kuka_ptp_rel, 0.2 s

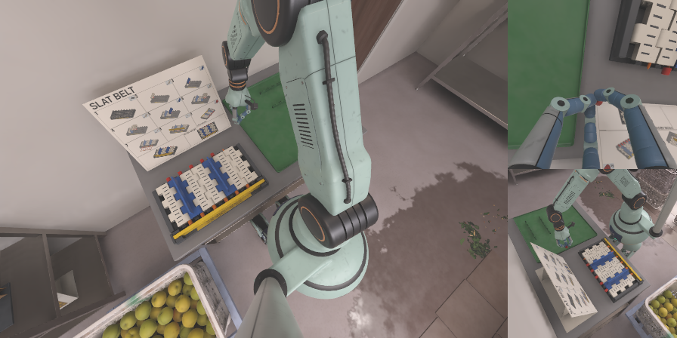R joints 7 29 101 10 50 -84, 451 -32 890, -13 13 -98, 35 93 8, 1, tips 0 -1 143, 11 5 145, -12 2 144. Torso joints 258. Base. Head -34 68. Camera 21 178 1481, 32 -21 -92, -55 -83 0

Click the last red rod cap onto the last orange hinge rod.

PTP_REL {A1 -3.75, A2 1.71, A3 -2.90, A4 -4.13, A5 5.29, A6 -13.91}
GRIP(0.0)
